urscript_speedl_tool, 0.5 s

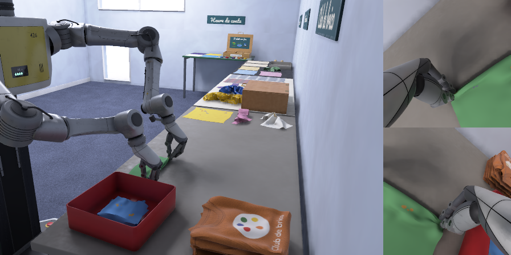R -150 560 1009, -24 97 8, 91 26 -32, 0, tips 17 44 135, 26 55 136, 6 57 136, -11 51 131. L -70 560 1234, -24 97 8, -91 -26 31, 0, tips 17 -42 135, 27 -53 135, 7 -52 136, -11 -51 131. Base. Camera 586, 1 33 94, 100 -3 0

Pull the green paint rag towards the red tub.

speedl(in_tool([0.001, 0.010, -0.004, 0.00, 0.00, 0.00]), a=5) # right
rq_move(174) # right
set_thumb([-0.013, -0.101, 0.030]) # right
set_index([0.010, 0.079, 0.018]) # right
set_middle([0.001, 0.058, 0.011]) # right
set_ring([0.000, 0.045, 0.001]) # right
speedl(in_tool([0.000, -0.011, -0.004, 0.00, 0.00, 0.00]), a=5) # left
rq_move(175) # left
set_thumb([-0.013, 0.097, 0.030]) # left
set_index([0.011, -0.082, 0.018]) # left
set_middle([0.001, -0.068, 0.009]) # left
set_ring([0.000, -0.044, 0.001]) # left
set_base([0.000, 0.000, 0.000])
